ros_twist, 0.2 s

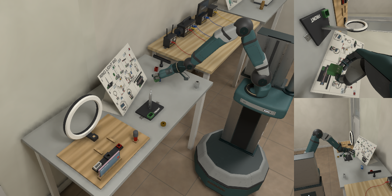R 292 -567 144, -25 -74 -63, 93 -35 5, 26, tips 15 26 124, 21 67 125, 4 66 124. Base. Camera 1492 142 1148, -64 -41 -65, -57 82 3

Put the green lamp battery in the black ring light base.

twist: {linear: {x: 0.019, y: 0.064, z: -0.145}, angular: {x: -0.04, y: -0.02, z: 0.09}}
gripper: {position: 0.011}
thumb: {thumb_x: 0.000, thumb_y: 0.000, thumb_z: 0.000}
index: {index_x: 0.000, index_y: 0.000, index_z: 0.000}
middle: {middle_x: 0.000, middle_y: 0.000, middle_z: 0.000}
cmd_vel: {linear: {x: 0.000, y: 0.000}, angular: {z: 0.00}}
